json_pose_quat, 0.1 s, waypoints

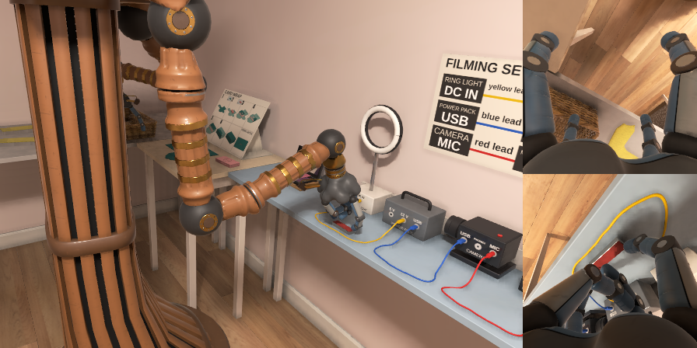R 611 -205 33, 34 4 -94, 93 11 34, 0, tips 0 32 116, 45 0 179, 0 -7 151, -44 0 179. L 72 831 107, 0 0 -100, 0 -100 0, 195, tips 0 110 179, 110 0 179, 0 -110 179, -110 0 179. Camera -146 -1084 599, 43 83 -35, 90 -44 5
{"right": {"position": [0.611, -0.205, 0.033], "rotation": [0.115, 0.654, 0.737, 0.130], "gripper": 0.000, "thumb": [0.000, 0.032, 0.116], "index": [0.045, 0.000, 0.179], "middle": [0.000, -0.007, 0.151], "ring": [-0.044, 0.000, 0.179]}, "left": {"position": [0.072, 0.831, 0.107], "rotation": [0.000, 1.000, 0.000, -0.001], "gripper": 0.195, "thumb": [0.000, 0.110, 0.179], "index": [0.110, 0.000, 0.179], "middle": [0.000, -0.110, 0.179], "ring": [-0.110, 0.000, 0.179]}}

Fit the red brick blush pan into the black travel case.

{"right": {"position": [0.611, -0.205, 0.028], "gripper": 0.001, "thumb": [0.000, 0.034, 0.120], "index": [0.045, -0.001, 0.179], "middle": [0.000, -0.010, 0.149]}, "left": {"position": [0.072, 0.830, 0.107], "rotation": [0.000, 1.000, 0.000, 0.000]}}
